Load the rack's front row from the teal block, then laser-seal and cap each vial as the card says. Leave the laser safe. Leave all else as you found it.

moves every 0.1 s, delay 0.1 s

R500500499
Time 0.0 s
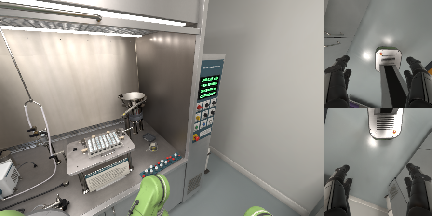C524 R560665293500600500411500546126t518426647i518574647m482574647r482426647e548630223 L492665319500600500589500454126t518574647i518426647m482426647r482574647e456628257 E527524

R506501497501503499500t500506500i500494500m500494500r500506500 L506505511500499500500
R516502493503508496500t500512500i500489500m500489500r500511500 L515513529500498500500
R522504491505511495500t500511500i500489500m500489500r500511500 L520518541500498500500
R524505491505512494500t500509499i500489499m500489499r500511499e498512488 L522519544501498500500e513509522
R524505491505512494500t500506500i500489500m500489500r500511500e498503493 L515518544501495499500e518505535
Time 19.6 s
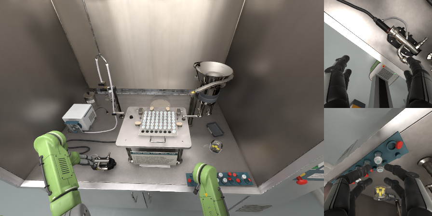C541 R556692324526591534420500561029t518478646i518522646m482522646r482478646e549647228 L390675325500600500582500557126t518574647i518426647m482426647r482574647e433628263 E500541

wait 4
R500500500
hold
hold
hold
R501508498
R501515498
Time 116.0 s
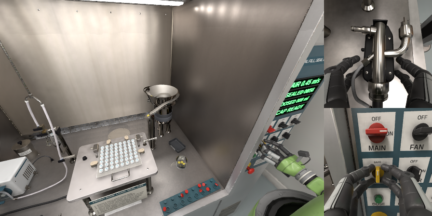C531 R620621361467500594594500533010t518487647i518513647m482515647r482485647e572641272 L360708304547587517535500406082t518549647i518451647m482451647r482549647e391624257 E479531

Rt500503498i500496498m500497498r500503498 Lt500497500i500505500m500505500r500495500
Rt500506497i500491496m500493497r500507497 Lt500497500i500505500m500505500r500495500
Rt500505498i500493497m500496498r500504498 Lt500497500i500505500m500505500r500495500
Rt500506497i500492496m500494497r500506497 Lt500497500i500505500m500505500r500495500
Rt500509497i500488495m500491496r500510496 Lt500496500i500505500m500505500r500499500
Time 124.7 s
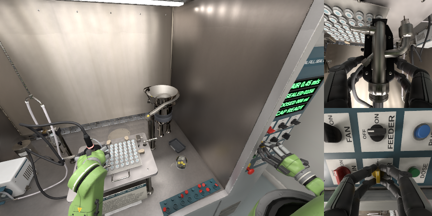C531 R620622361467500595500600500002t519491646i518509646m482510645r482490645e571637271 L422623351458551575413501451061t519540646i518463646m482463646r482540646e447644247 E479531

Rt499507497i501489495m501492496r501507497 L520496505
Ri501488495m501491496r501508497 L513497502
Rt499509496i501486494m501489495r501510496 L505497499
Rt500510495i501484492m501487494r501512494
Rt500512494i501482491m501485493r501514493
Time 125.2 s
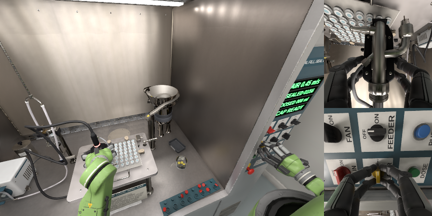C531 R620622361467500595500600500003t518491646i518509646m482510645r482490645e571637271 L427623353458551575413501451061t519540646i518463646m482463646r482540646e449643249 E479531

Ri501483491m501485493r501514493
Ri501482491m501485493r501514494
Ri501482491m501485492r501514493
Ri501482491m501484492r501514493
hold
Ri501482491m501485492r501515493 Li501546482m501546482r501453483
Ri501482491m501485492r501515493 Li501546482m501546482r501453483
Ri501482491m501485493r501515494 Li501546482m501546482r501453483
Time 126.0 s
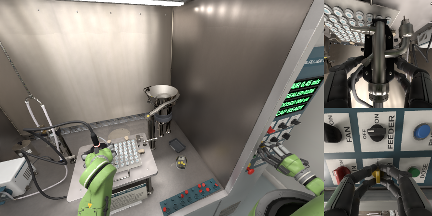C531 R620622361467500595500600500002t519491646i518509646m482510645r482490645e571637271 L427623353458551575413501451061t519540646i518463646m482463646r482540646e449643249 E479531

Ri501482491m501484493r501514494 Li501546482m501546482r501453483
Ri501482491m501484493r501514494 Li501546482m501546482r501453483
Ri501482491m501484493r501514493 L501497498i501546482m501546482r501453483
Ri501482491m501485493r501514493 Li501546482m501546482r501453483
Ri501482491m501485493r501514493 Li501546482m501546482r501453483
Ri501482491m501485492r501514493 Li501546482m501546482r501453483
Ri501482491m501485492r501514493 Li501546482m501546482r501453483
Ri501482491m501484493r501514493 Li501546482m501546482r502453483
Ri501482491m501485493r501515493 Li502546482m502546482r502453483
Ri501482491m501485493r501515493 Li502546482m502546482r502453483
Ri501482491m501484493r501514493 Li502546482m502546482r502453483
Ri501482491m501484493r501514493 Li502546482m502546482r502453483
Ri501482491m501484493r501514493 Li502546482m502546482r502453483
Ri501482491m501485492r501515493 Li502546482m502546482r502453483
Ri501482491m501485492r501515493 Li502546482m502546482r502453483
Rt499511495i501482491m501485493r501515493 L506496499i502546482m502546482r502453483
Ri501482491m501484493r501515493 L516496503i502546482m502546482r502453483
Rt499509496i501484493m502487494r502512495 L520496505i502546482m502546482r502453483
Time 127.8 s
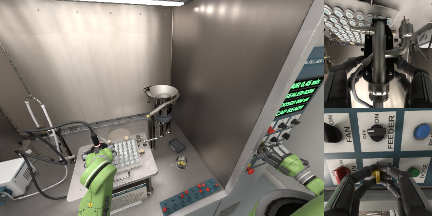C531 R620622361467500595500600500002t519491646i518509646m482510645r482490645e571637271 L429623354458551575413501451061t519540646i518463646m482463646r482540646e450643250 E479531

Rt499511495i501483491m502485493r502513494 L513497502i502546482m502546482r502453483
Ri501482491m502485492r502514493 L505497499i502546482m502546482r502453483
Ri502482491m502485492r502514493 Li502546482m502546482r502453483
Ri502482491m502485492r502514493 Li502546482m502546482r502453483
Ri502482491m502485493r502514493 Li502546482m502546482r502453483
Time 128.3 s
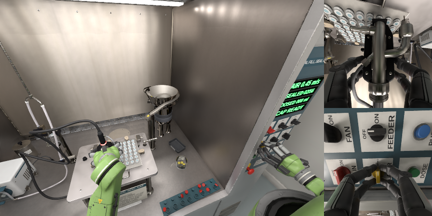C531 R620622361467500595500600500002t518491646i518509646m482510645r482490645e571637271 L434623356458551575413501451061t519540646i518463646m482463646r482540646e451642251 E479531

Ri502482491m502485493r502514493 Li502546482m502546482r502453483
Ri502482491m502485493r502514493 Li502546482m502546482r502453483
Ri502482491m502485493r502514493 Li502546482m502546482r502453483
Ri502482491m502485493r502514493 Li502546482m502546482r502453483
Ri502482491m502485493r502514493 Li502546482m502546482r502453483
Ri502482491m502485493r502514493 Li502546482m502546482r502453483
Ri502482491m502485493r502514493 L500497497i502546482m502546482r502453483
